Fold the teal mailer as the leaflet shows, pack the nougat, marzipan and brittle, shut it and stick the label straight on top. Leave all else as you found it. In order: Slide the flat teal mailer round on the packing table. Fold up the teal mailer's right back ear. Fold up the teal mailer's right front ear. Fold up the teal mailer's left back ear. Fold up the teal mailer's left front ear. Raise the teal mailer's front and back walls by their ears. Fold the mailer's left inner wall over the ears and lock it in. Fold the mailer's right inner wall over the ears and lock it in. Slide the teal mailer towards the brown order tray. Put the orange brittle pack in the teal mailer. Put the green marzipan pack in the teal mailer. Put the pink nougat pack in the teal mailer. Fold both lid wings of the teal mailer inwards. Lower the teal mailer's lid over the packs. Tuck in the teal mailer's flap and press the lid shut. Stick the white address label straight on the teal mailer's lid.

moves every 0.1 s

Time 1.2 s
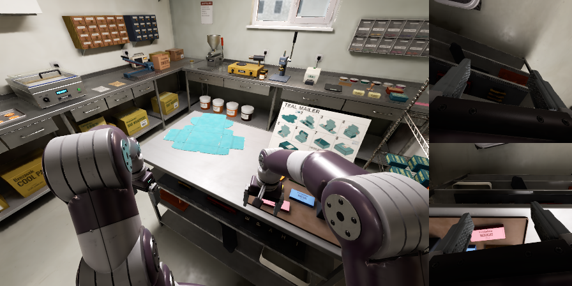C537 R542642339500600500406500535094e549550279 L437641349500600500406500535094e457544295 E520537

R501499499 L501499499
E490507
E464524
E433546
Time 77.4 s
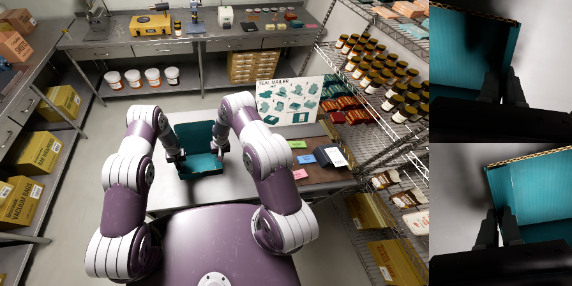C556 R509711367502600500401502489028e517591338 L453718358500600501401500485013e452596333 E492556

R507503497500520490500
R506498496500525488515
R506497493499529487500
R504496492498532487516
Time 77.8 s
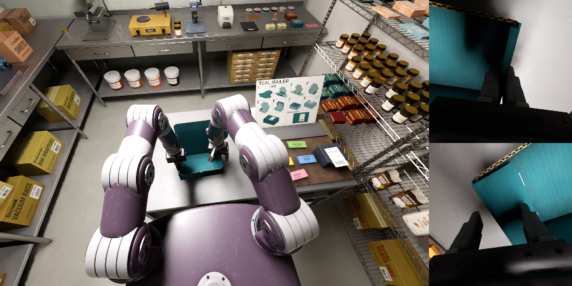C556 R510711365517598496404517524063e513593336 L454718358500600501401500485013e452596332 E492556

R504495491497533486500
R501495491496533487514
R501495490495533489500
R498496490496532491492
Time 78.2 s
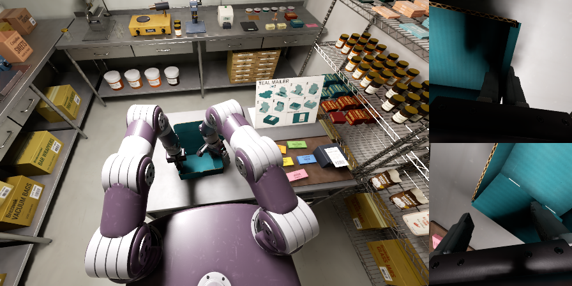C556 R510709361528594479431535563094e510598337 L454718357501600501401501485013e452596332 E492556

R496498494498529494500
R494502498500523497500
R497505500502515500500
R501505499503508501500
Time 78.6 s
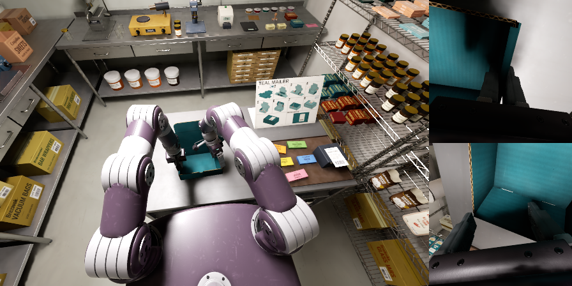C556 R507709360523593470457537582086e510602338 L454718357500600501401500485013e452596332 E492556

R503505499502504501500
R504505499500503500500
R504505499
hold
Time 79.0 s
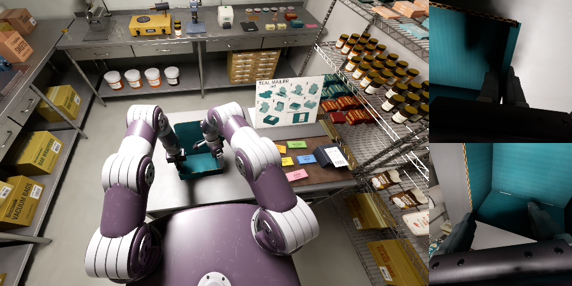C556 R507710361521593471459535584086e511601339 L454718358500600501401500485013e452596333 E492556

hold
hold
R505503501500503500494
R505502502501505500500
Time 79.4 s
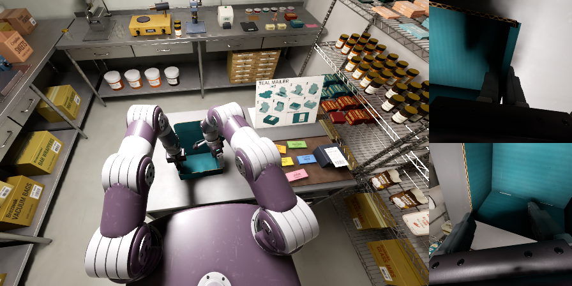C556 R507710361521593470460536584082e511602339 L454718358500600501401500485013e452596333 E492556

R505504503502508499500
R505506503502510499500 L499503497
R505507503503511499500
R506507503504511499500
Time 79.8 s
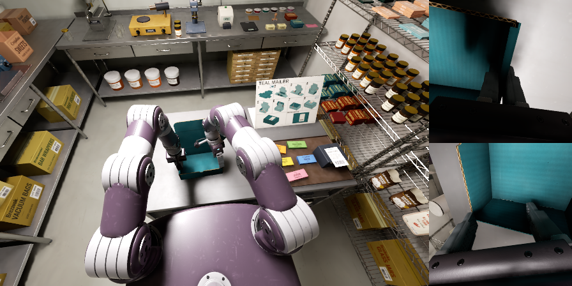C556 R507710361518593467470537588082e513603340 L454718358500600500401500484013e452596333 E492556

R505506503504508499500
R505506503
R505506503505506498500
hold
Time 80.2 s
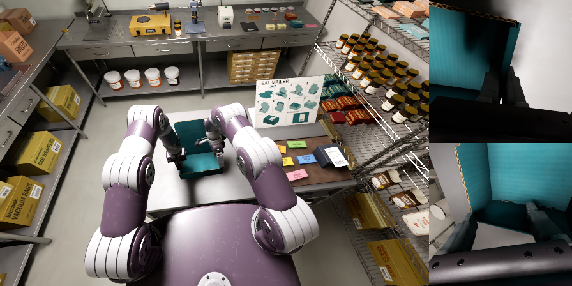C556 R508711361516593466471537588082e514603340 L454718358500600500401500485013e452596333 E492556

hold
R506506503505508498500
R506507503505509497500
R506509503505509497500
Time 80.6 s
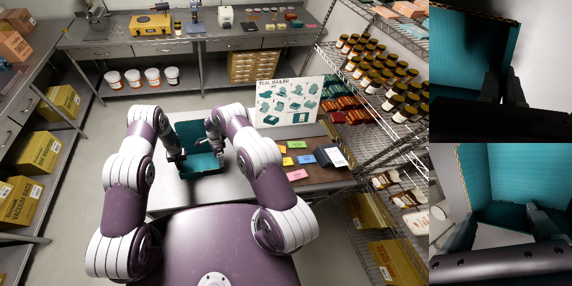C556 R508711361515593466472537588082e514603340 L454718358500600501401500485013e452596333 E492556

R506512503
R505513503
R505515503505507497500
R504516503505506497500
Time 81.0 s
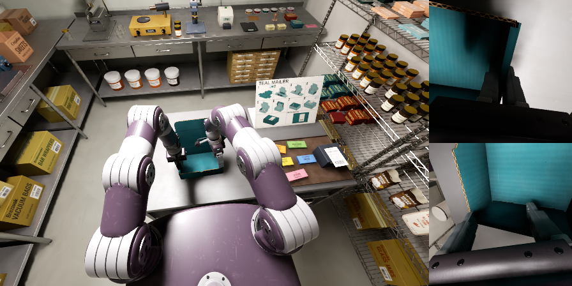C556 R507712362515593466473538589082e514605341 L454718359500600501401500485013e452596334 E492556

R504517503
R504517503505505499500
R503517503505504499500
R503517503505504499500
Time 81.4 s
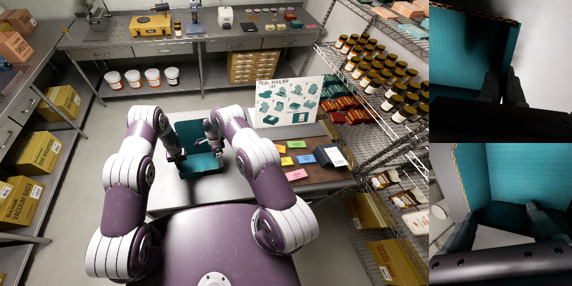C556 R507712362517592466472538588082e513606341 L454718359500600501401500485013e452597334 E492556

R503517502505503500500
hold
hold
R501516502504501501495
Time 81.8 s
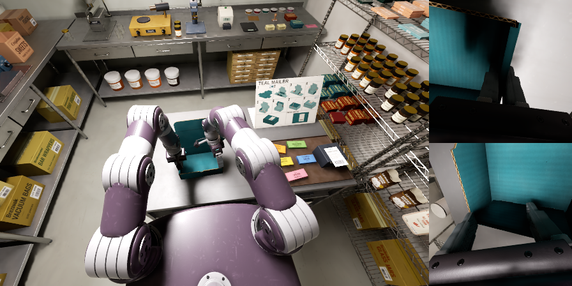C556 R507712362518592466472538588082e512605341 L454718359500600501401500484013e452596334 E492556

R500514502504498501500
R499508502504498501500
R498500502505497502500
R496487501504494503500 L499502498
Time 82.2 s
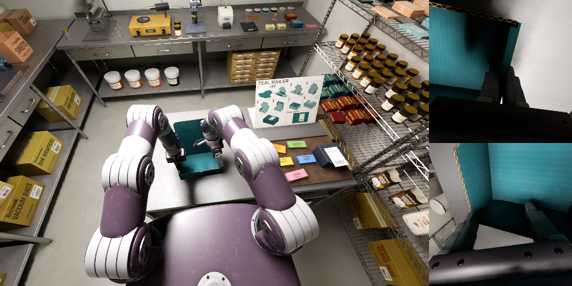C556 R506711361521592467469538587077e511605340 L453718358500600501401500484013e451596333 E492556

R497474499503490503500 L499500498
R504467496503485504500
R512469495504480506494
R519481500505473508500
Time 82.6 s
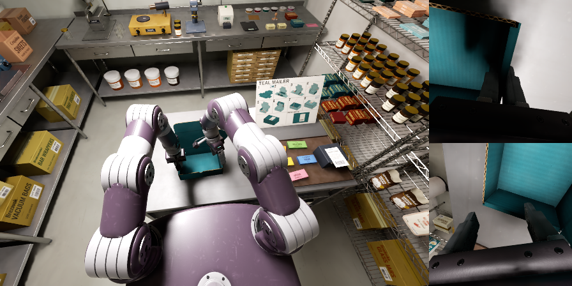C556 R508699359521595477447531579071e512588335 L453718357500600501401500485013e452595332 E492556

R524493504506468509495
R525499506506466510500
R525500506505465510500
R526499505503464509500
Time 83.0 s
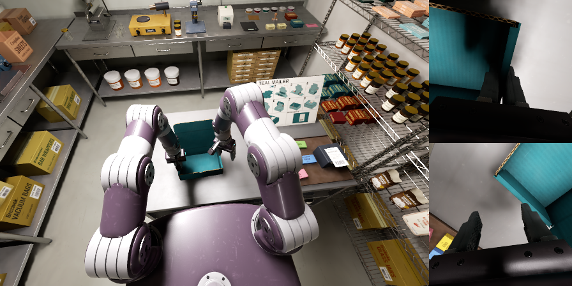C556 R519698362514599495411515544066e520579333 L453718357500600501401500485013e451595332 E492556

R527499504501463509500
R526500506500462509500
R525501509500461508500
R524501513499460505500
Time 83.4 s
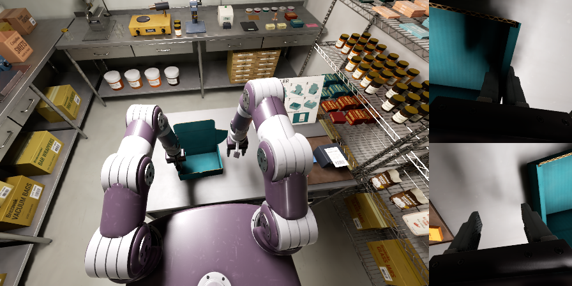C556 R530698365501600500401501488066e533577335 L453718357500600501401500485013e451595332 E492556

R523502516500459501500
R521503519501458500500
R521504521500458499500
R521504522500458499500
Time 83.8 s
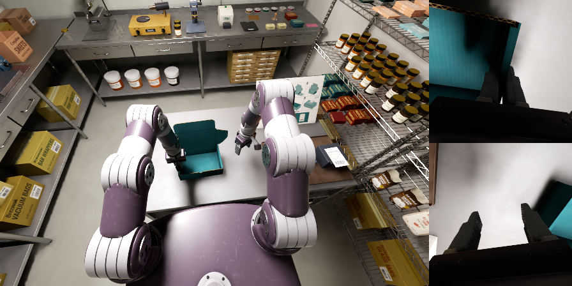C556 R540699373500600500427500431066e540581338 L453718357500600501401500485013e451595332 E492556

R520504522501459500500
R517504519501464500500
R514502516501471499500
R507501508500484499500
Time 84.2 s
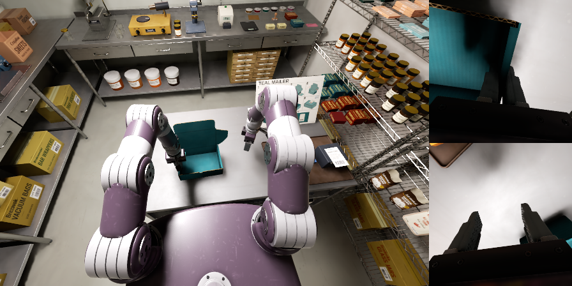C556 R548701382500600500474500404066e545587341 L453718357500600501401500485013e451595332 E492556

R502500502500495500500
hold
hold
R499499498
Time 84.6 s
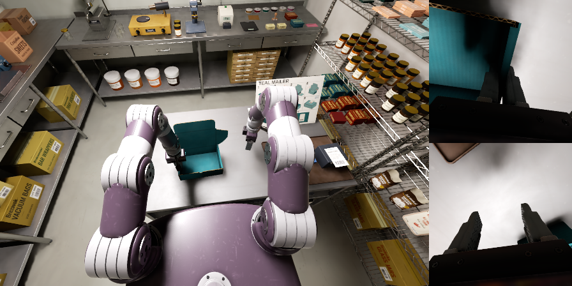C556 R549701383500600500478500402066e546588341 L453718357500600501401500485013e451595332 E492556

hold
B500497500
B500487500
B499473500
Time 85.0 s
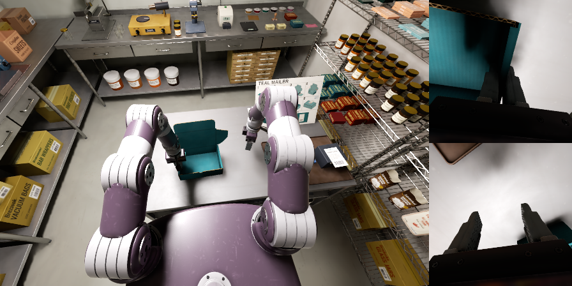C556 R550701383500600500478500402066e548588342 L454718357500600501401501485013e453595332 E492556

B499460499
B499450499
B499444499
B499442499
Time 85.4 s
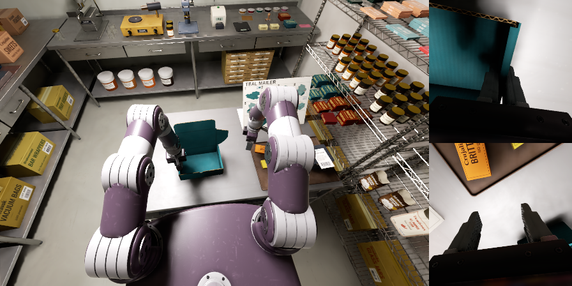C556 R549701383500600500478500403066e546588341 L454718357500600501401500485013e452595332 E492556

B499444500
B499449500
B499458499
B499469499
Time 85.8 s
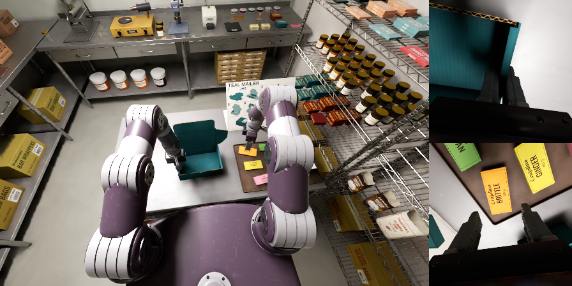C556 R548701382499600500478500402066e544588341 L452718357500600500401500485013e450595331 E492556

B499483500
hold
hold
hold
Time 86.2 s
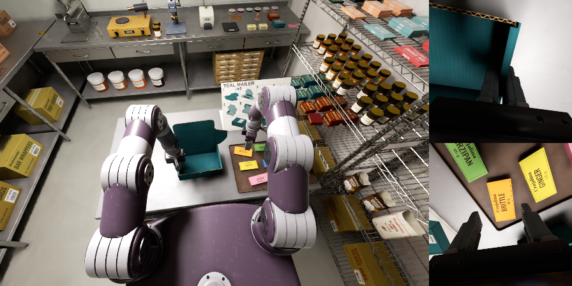C556 R548701383500600500478500402066e545587341 L452718357500600501401500485013e450595332 E492556

hold
hold
hold
hold
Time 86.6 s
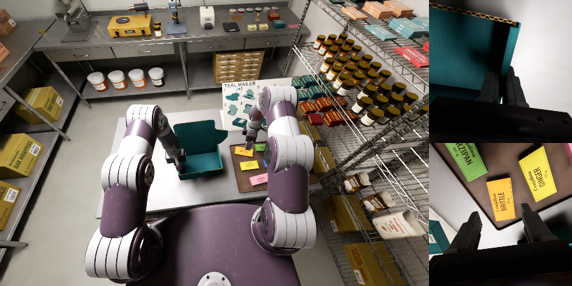C556 R549701383500600500478500402066e545588341 L453718357500600501401500485013e451595332 E492556

hold
hold
R497509499500500500497 L499499499500500500500
R495521498
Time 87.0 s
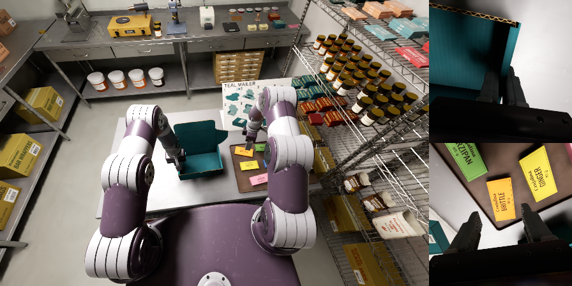C556 R549703383500600500478500402066e546589342 L453718357500600501401500485013e451595332 E492556

R493530498500501500500
R492534498
R494531498
R497526499
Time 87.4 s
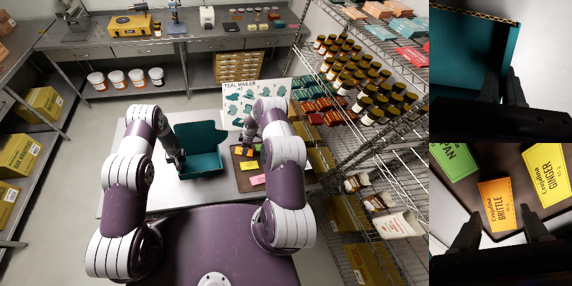C556 R546717382500600499477499403063e544601344 L453718357500600501401500485013e451595331 E492556

R499521499501500500500
R500516498
R500509499
hold
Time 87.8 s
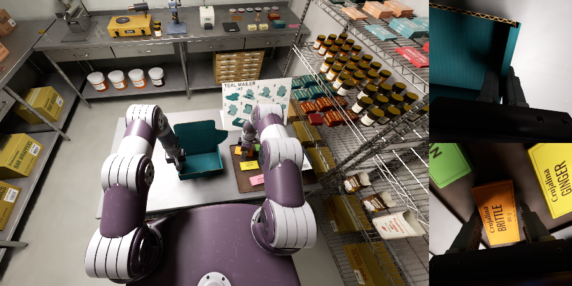C556 R545725382500600499477499403063e544608345 L453718357500600501401500485013e451595331 E492556

hold
R499498499501500500497
R499498498500500500496
R500499498500500500497
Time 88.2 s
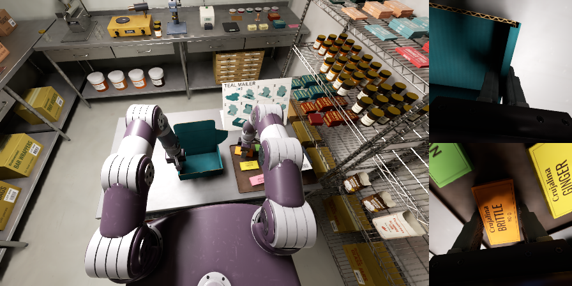C556 R545725382500600500477500403059e544608345 L453718357500600501401500485013e451595332 E492556

hold
R500499499500500500497
hold
R500499499500500500497
hold
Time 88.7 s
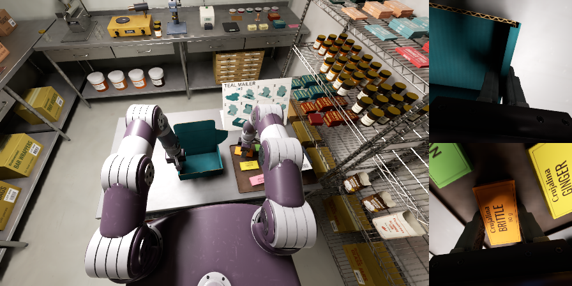C556 R546725382500600500477500403053e544608345 L453718357500600501401500485013e451595332 E492556

hold
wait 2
R499490499
R499478499
R500463499
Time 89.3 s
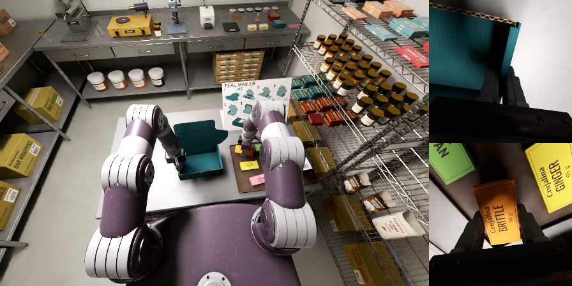C556 R545720382500600500477500403053e544604344 L453718357500600500401500485013e451595331 E492556

R500451498
R499445495
R496448490500498500500
R484469476499495500500
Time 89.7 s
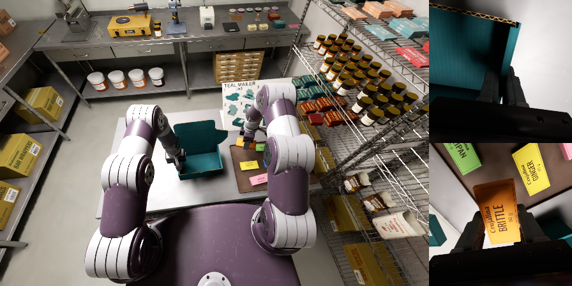C556 R545698380500600501478501402053e543584339 L453718357500600500401500485013e451595332 E492556

R471491465499491500500
R457500469499490500500
R446501480500490500500
R441501485500490500500
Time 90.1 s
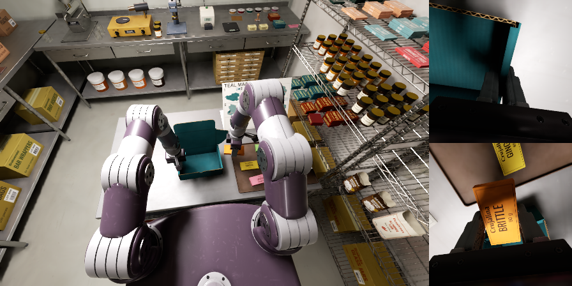C556 R524697369500600501494501400053e531578335 L453718357500600501401500485013e451595332 E492556

R440500486499490500500
R441500486499489500500
R441502486500489501500
R445511487500491501500
